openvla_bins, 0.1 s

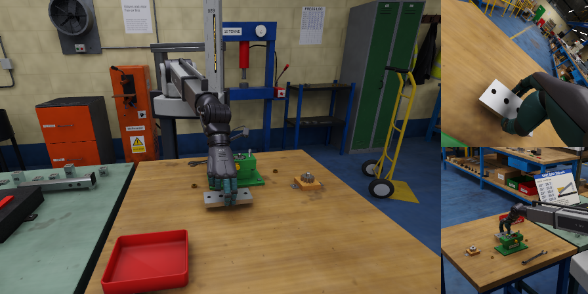R 21 134 668, 2 93 37, 13 36 -92, 52, tips 15 13 122, 24 80 123, 7 80 123, -8 29 65, -16 31 56. Base. Camera 394, -2 -93 -36

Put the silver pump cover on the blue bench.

128 131 129 127 128 128 102 128 128 128 128 128 128 128 128 128 128 128 128 128 128 128 128 128 128
